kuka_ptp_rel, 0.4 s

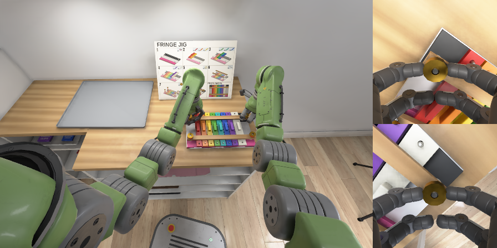R joints -3 45 11 54 126 140 160, 659 -169 36, 0 0 -100, 85 -52 0, 21, tips 19 -19 131, 18 19 131, -18 9 127, -18 -10 127. L joints -10 20 35 61 67 -157 -144, 582 108 36, 0 1 -100, 74 -67 0, 21, tips 19 19 131, 18 -18 131, -18 -8 127, -18 8 127. Torso joints 624. Base. Camera 106 17 662, 57 14 -81, 24 -97 0

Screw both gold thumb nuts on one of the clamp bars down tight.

R: PTP_REL {A1 0.24, A2 1.50, A3 0.48, A4 -3.73, A5 2.23, A6 -3.05, A7 -19.26}
R: GRIP(26.8)
R: SET_thumb({thumb_x 0.0, thumb_y -7.0, thumb_z 1.7})
R: SET_index({index_x 0.0, index_y 8.8, index_z 2.4})
R: SET_middle({middle_x 0.0, middle_y 4.3, middle_z 1.0})
R: SET_ring({ring_x 0.0, ring_y -4.4, ring_z 1.0})
L: PTP_REL {A1 -0.18, A2 0.05, A3 2.71, A4 -4.36, A5 -3.96, A6 4.78, A7 17.46}
L: GRIP(26.2)
L: SET_thumb({thumb_x 0.0, thumb_y 6.2, thumb_z 1.5})
L: SET_index({index_x 0.5, index_y -8.7, index_z 2.3})
L: SET_middle({middle_x 0.0, middle_y -2.8, middle_z 0.2})
L: SET_ring({ring_x 0.0, ring_y 2.8, ring_z 0.2})
